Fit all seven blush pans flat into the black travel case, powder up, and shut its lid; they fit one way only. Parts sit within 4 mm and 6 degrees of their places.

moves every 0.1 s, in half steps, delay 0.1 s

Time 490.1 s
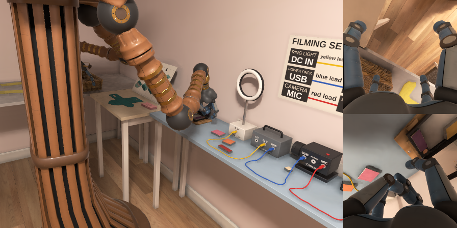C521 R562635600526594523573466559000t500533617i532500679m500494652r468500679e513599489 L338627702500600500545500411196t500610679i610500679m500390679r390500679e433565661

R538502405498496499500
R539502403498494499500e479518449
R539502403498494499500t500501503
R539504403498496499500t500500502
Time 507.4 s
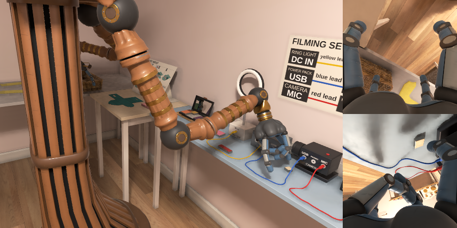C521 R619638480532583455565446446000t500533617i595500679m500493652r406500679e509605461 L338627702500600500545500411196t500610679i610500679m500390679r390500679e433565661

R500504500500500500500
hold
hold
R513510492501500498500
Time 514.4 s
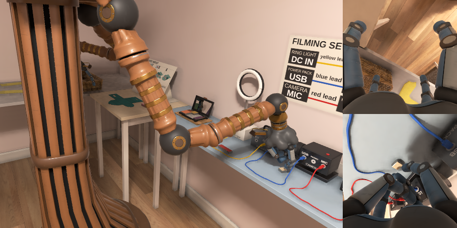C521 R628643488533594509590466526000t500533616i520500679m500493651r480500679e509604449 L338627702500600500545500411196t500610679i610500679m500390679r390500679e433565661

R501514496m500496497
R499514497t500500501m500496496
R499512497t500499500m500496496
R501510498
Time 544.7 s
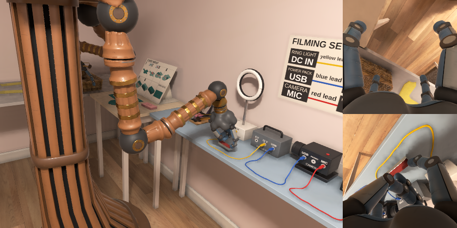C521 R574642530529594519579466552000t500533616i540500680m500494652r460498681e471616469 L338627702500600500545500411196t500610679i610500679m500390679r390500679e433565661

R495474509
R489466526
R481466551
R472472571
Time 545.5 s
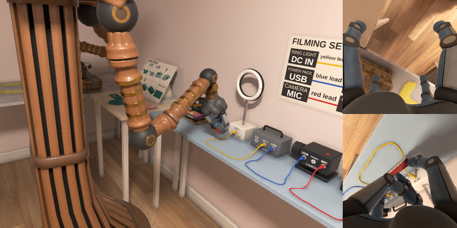C521 R566633552529594518578466552000t500532616i540500680m500494652r460498681e479614475 L338628702500600500545500411196t500610679i610500679m500390679r390500679e433565661

R462496595500498500500e540488530
R464496594502496501500
R462496595502496501500
R463496593
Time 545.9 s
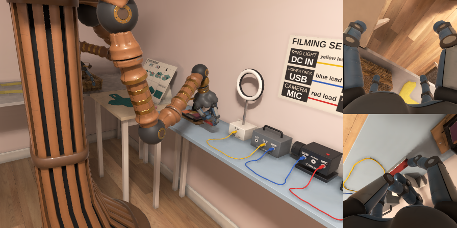C521 R558632576528594518578466553000t500532616i540500680m500494652r460498681e487611482 L338627702500600500545500411196t500610679i610500679m500390679r390500679e433565661

R463498593502498501500
R464498594502496501500
R464498595
R462500595
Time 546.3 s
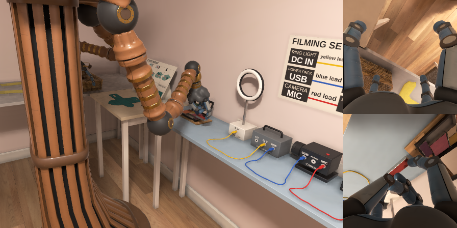C521 R550632597528594518577467555000t500532617i540500680m500494652r460498681e495606493 L338627702500600500545500411196t500610679i610500679m500390679r390500679e433565661

R463502593502498501500
R466504588
R469508580503498499500
R474512565
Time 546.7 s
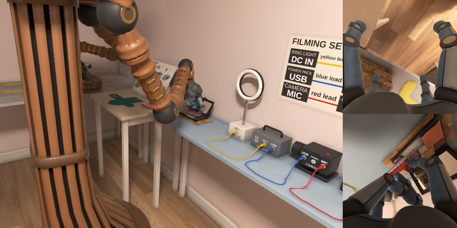C521 R542633618528594518576467555000t500533616i540500680m500494652r460498681e499599507 L338628702500600500545500411196t500610679i610500679m500390679r390500679e433565661

R480514548502498501500
R487516532
R492520516
R498516506
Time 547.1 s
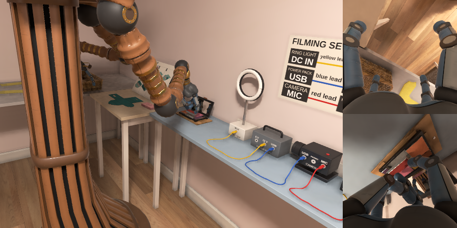C521 R538637628528594518576467556000t500532617i540500680m500494652r460498681e500595515 L338628702500600500545500411196t500610679i610500679m500390679r390500679e433565661

hold
hold
hold
R499500497502498501500
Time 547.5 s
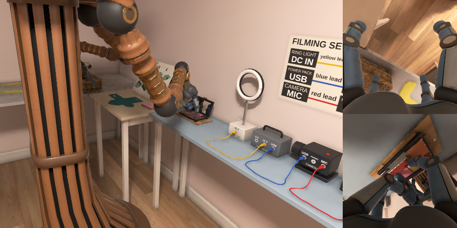C521 R538639629528594518576467556000t500532616i540500680m500494652r460498681e500595515 L338627702500600500545500411196t500610679i610500679m500390679r390500679e433565661

R497504497501498503500
R499504497
R499504497
R499504497
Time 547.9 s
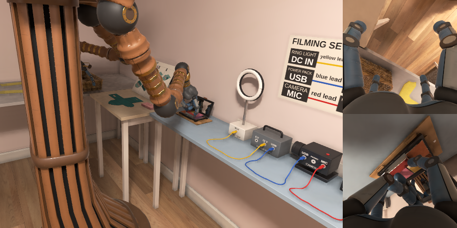C521 R538640629527595519576467557000t500532616i540500680m500494652r460498681e499595515 L338627702500600500545500411196t500610679i610500679m500390679r390500679e433565661

R499508497
R499508497
R499506497
R501504498
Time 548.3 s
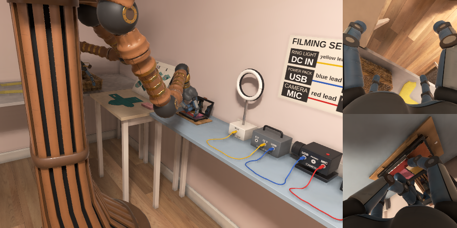C521 R538642629527595519576467557000t500532617i540500680m500494652r460498681e499595515 L338627702500600500545500411196t500610679i610500679m500390679r390500679e433565661

hold
R499500497
hold
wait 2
Rt500502504i503500500m500496496r497500500
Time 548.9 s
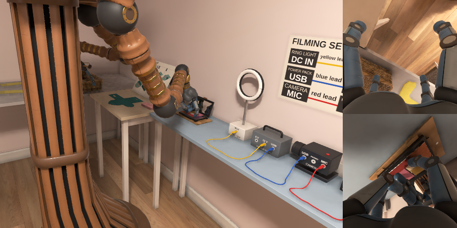C521 R538643629527594519576467557000t500533616i540500680m500494652r460498681e499596515 L338627702500600500545500411196t500610679i610500679m500390679r390500679e433565661

Rt500501501r496500500
Rm500496497r497500500
Ri503500500m500496497r497500500
Rr497501500
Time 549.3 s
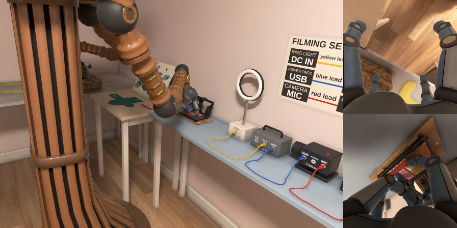C521 R538643629527594519576467557000t500533617i542500680m500494652r458498680e499596515 L338627702500600500545500411196t500610679i610500679m500390679r390500679e433565661

Rt500501502i501500500
Rr497501500
Rt500501504r500501500
Rr501500500
Rt500501505i499500500
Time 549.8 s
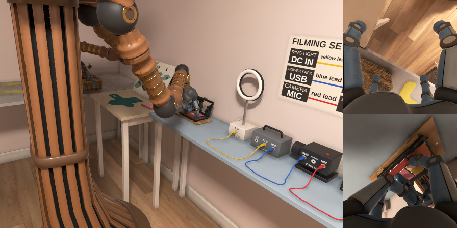C521 R538643629527594519576467557000t500534616i544500680m500494652r455499680e499596515 L338627702500600500545500411196t500610679i610500679m500390679r390500679e433565661

Rm500496497
Rt500500501i498500500m500496497
R499496497t500499500i499500500m500496497
R499480497i501500500
R501462498501500498500t500500501m500496497
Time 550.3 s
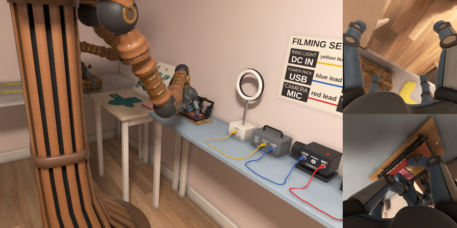C521 R538643629527595519576467557000t500533617i542500680m500495653r456499680e499596515 L338627702500600500545500411196t500610679i610500679m500390679r390500679e433565661

R503444499504500493500i502500499m500496497r499500499
R506430502511502487500t500501502e508498496
R513420511515502482500t500501503r499501499
R527420522516502478500t500501505m500496497
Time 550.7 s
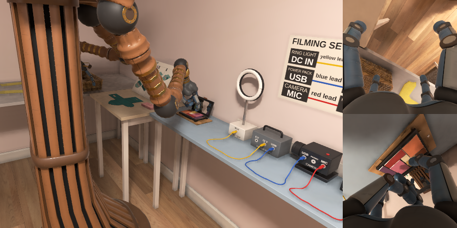C521 R539631630532592523574461555000t500533616i544500679m500494653r456499679e500595514 L338628702500600500545500411196t500610679i610500679m500390679r390500679e433565661

R544440538516502478500t500501504
R561462552516502478500t500500501
R567482558518500477500t500499500m500496496
R568494556518500477500
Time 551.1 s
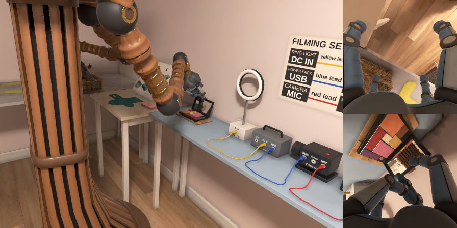C521 R549618638546583532567444548000t500534617i544500679m500495653r456500679e503592517 L338627702500600500545500411196t500610679i610500679m500390679r390500679e433565661

R558506547515500482500t500500501
R546510539511500485500t500501502m500496497
R530520525
R516526514505500497500t500501504
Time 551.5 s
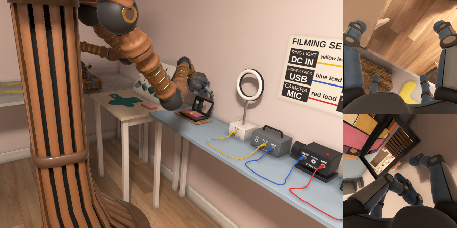C521 R563619650557572539559431542000t500533616i544500679m500494652r456500679e505589521 L338627702500600500545500411196t500610679i610500679m500390679r390500679e433565661

R508518503
Rt500501505
Rm500496497
R499498497t500500501m500496497
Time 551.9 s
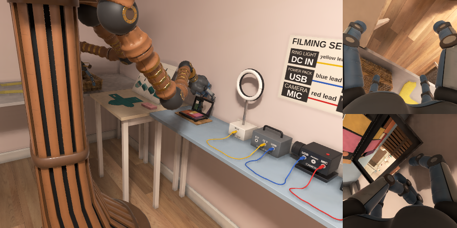C521 R565622652558571540558429540000t500534617i544500679m500495652r456500679e505588521 L338628702500600500545500411196t500610679i610500679m500390679r390500679e433565661

Rt500499500m500496497
R499508497
R495516496t500500501m500496497
R489508490m500496497
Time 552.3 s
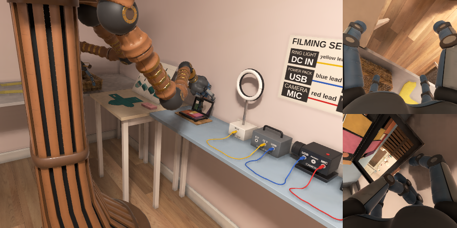C521 R565624652558571541558429540000t500533616i544500679m500494652r456500679e505588521 L338628702500600500545500411196t500610679i610500679m500390679r390500679e433565661

R480494483t500501503m500496497
R467488474e495514484
R453488465t500501505i501500500
R448492461t500501504r499498500
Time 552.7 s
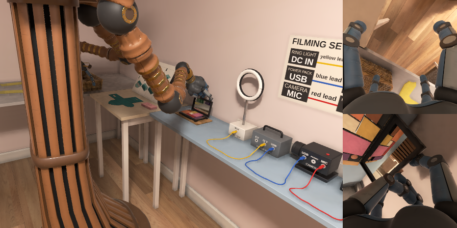C521 R560623648558570541558429540000t500533617i544501679m500494653r456501679e504591518 L338628702500600500545500411196t500610679i610500679m500390679r390500679e433565661

R446502459t500500501i502499499r499497499
R448512459498500499500t500499500i502498499m500496496
R449520462r498497499
R453528465t500500501i500500501r498498501
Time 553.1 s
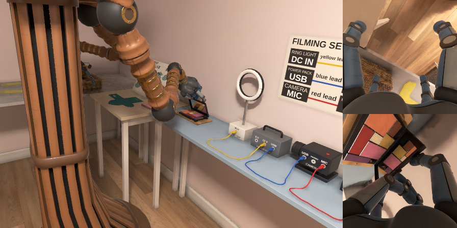C521 R548624640558571541558429541000t500533617i546499678m500494652r455499678e498598511 L338627702500600500545500411196t500610679i610500679m500390679r390500679e433565661

R456532466t500501502i499501501m500496497r499501501
R460536470r501502501
R463540473t500501503
R468546475t500501504
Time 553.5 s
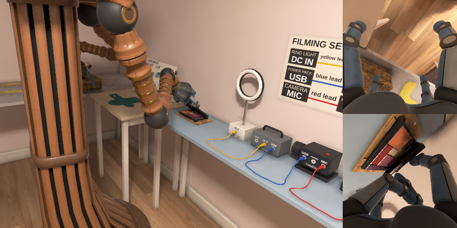C521 R538632633558571541558429541000t500533616i545500679m500494652r454500679e490604503 L338627702500600500545500411196t500610679i610500679m500390679r390500679e433565661

R475546479t500501505
R484538486
R490526492t500500501m500496497
R496516494t500499500m500496497
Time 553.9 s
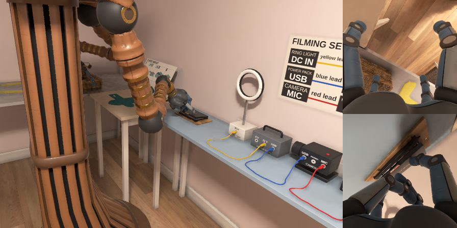C521 R534641630558571540558429541000t500534617i545500679m500495653r455500679e485607498 L338627702500600500545500411196t500610679i610500679m500390679r390500679e433565661

R497510495
R499504497t500500501
R499500497m500496497
R499490497t500501503i500499500
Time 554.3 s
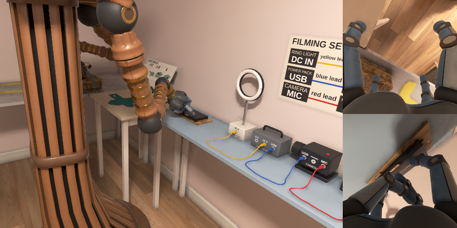C521 R533643630558571541558429541000t500533616i545501679m500494652r455500679e484608498 L338627702500600500545500411196t500610679i610500679m500390679r390500679e433565661

R499476497i500498500
R501462498t500501504i500499500
R501458498
R499472497t500500501i500501500
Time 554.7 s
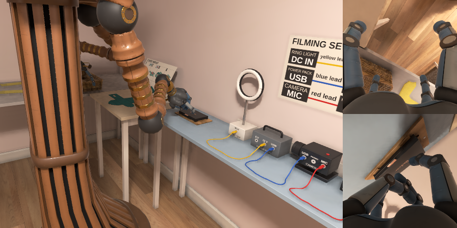C521 R533637629558571541558429541000t500533617i545499679m500495653r455500679e485608498 L338628702500600500545500411196t500610679i610500679m500390679r390500679e433565661

Rt500499500m500496497
hold
Rt500500501m500496497
R499492497t500490524i483500500m500527523r516500500
R496470494496500505500t500454554i489500500m500535524r511500500
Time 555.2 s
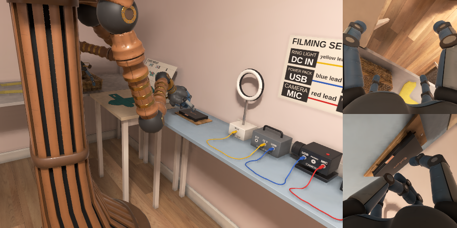C521 R533635630558571541558429541000t500532616i545500679m500494652r455500679e485607499 L338627702500600500545500411196t500610679i610500679m500390679r390500679e433565661

R491446490491500514500t500435558i497500499m500533519r503500499
R479434482487500521500t500434540i510500499m500533509r491500499e535476539
R466428476484500524500t500460513i516500500m500528505r484500500
R458432469481500525500t500475503i518500500m500527503r482500500
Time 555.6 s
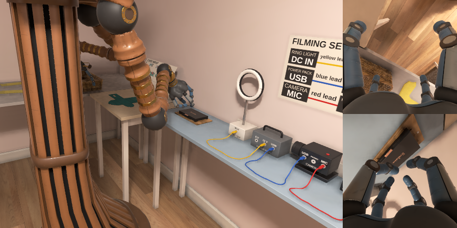C521 R532628628553576538562435544022t500484671i536500679m500526675r464500679e489605503 L338627702500600500545500411196t500610679i610500679m500390679r390500679e433565661

R451438464481500525500t500480500i519500500m500523501r481500500
R446444461482500523500t500479501i519500500m500520500r481500500
R448452459482502521500t500479501i519500500m500519500r480500500
R463470471489502513500t500478501i519500500m500519500r481500500
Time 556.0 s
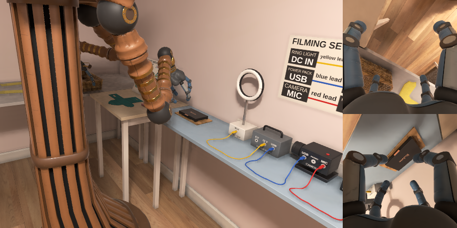C521 R521614621538588528572453551091t500446678i557500679m500557679r443500679e493600510 L338627702500600500545500411196t500610679i610500679m500390679r390500679e433565661

R482486485t500479500i519500500m500519500r481500500
R490494492t500480500i519500500m500519500r481500500
R492494493t500481500i519500500m500519500r481500500
R492494493t500483500i519500500m500519500r481500500
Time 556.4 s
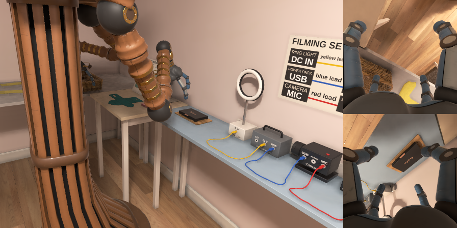C521 R514609616531592522576462553146t500416679i582500679m500582679r418500679e493599512 L338627702500600500545500411196t500610679i610500679m500390679r390500679e433565661

R492494493t500483500i519500500m500519500r481500500
R492494491t500486500i516500500m500516500r484500500
R492494493
R490488499502500501500t500496500e475502511
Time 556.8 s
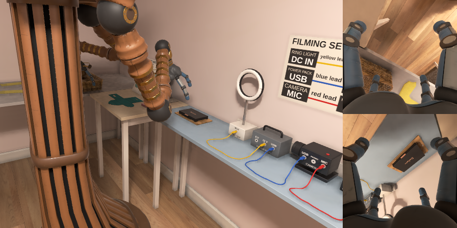C521 R513608615531592522576462553192t500394679i606500679m500606679r394500679e493600512 L338627702500600500545500411196t500610679i610500679m500390679r390500679e433565661

R491484503e444506517
R491490497e429510516
R492500485498500499500e430512508
R497506484e453510501
